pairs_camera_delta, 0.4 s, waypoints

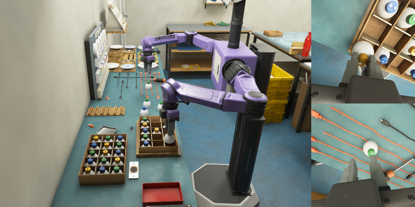R -56 -232 1917, -1 90 44, -67 -33 66, 27. L 64 127 1223, -1 90 43, -33 -41 85, 21. Base. Camera 778, 1 -90 -44

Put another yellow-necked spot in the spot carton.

R: position x=+0 y=+0 z=+0 | L: position x=+6 y=-1 z=+13 rotation rx=+0.3 ry=-0.6 rz=-0.5 grip=-4 | base forward=+0 left=+0 turn_left=+0.0
